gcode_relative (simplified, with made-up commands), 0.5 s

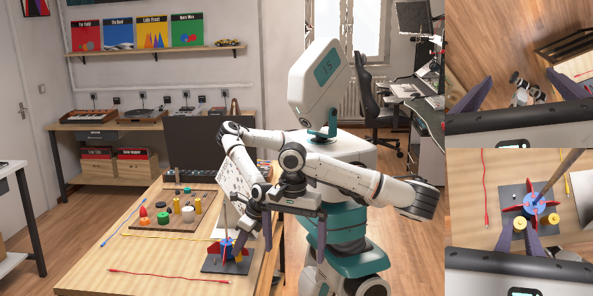R 398 3 77, 30 -28 -91, -70 -72 -1, 24. L 364 393 284, 0 0 -100, 70 -71 0, 128. Base. Camera 780 1282 890, -25 -92 -31, -96 29 -7

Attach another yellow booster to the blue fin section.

T1 G91 G1 X1.8 Y1.1 Z6.1 A-1.1 B-1.6 C-0.3 S0.0
